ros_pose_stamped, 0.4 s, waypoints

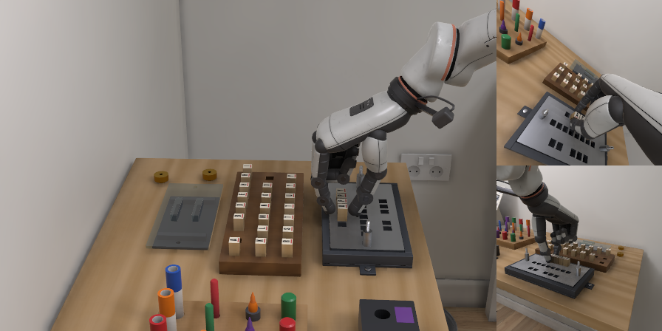R 350 -377 53, 5 -4 -100, 92 -38 6, 7, tips 22 46 177, 22 87 179, 9 62 101, -14 58 91, -31 56 82. Base. Camera 781 586 642, -25 -86 -44, -96 28 -2
pose: {position: {x: 0.3495, y: -0.3770, z: 0.0527}, orientation: {x: 0.831, y: 0.555, z: 0.008, w: 0.029}}
gripper: {position: 0.0070}
thumb: {thumb_x: 0.0216, thumb_y: 0.0460, thumb_z: 0.1766}
index: {index_x: 0.0223, index_y: 0.0868, index_z: 0.1785}
middle: {middle_x: 0.0088, middle_y: 0.0619, middle_z: 0.1011}
ring: {ring_x: -0.0140, ring_y: 0.0577, ring_z: 0.0906}
little: {little_x: -0.0308, little_y: 0.0558, little_z: 0.0817}
base: {forward: 0.0000, left: 0.0000, turn_left: 0.000}

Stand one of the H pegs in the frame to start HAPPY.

pose: {position: {x: 0.3496, y: -0.3774, z: 0.0573}, orientation: {x: 0.831, y: 0.555, z: 0.008, w: 0.029}}
gripper: {position: 0.0067}
thumb: {thumb_x: 0.0215, thumb_y: 0.0462, thumb_z: 0.1766}
index: {index_x: 0.0222, index_y: 0.0858, index_z: 0.1785}
middle: {middle_x: 0.0088, middle_y: 0.0616, middle_z: 0.1048}
ring: {ring_x: -0.0139, ring_y: 0.0575, ring_z: 0.0941}
little: {little_x: -0.0296, little_y: 0.0552, little_z: 0.0845}
base: {forward: -0.0002, left: 0.0000, turn_left: 0.000}
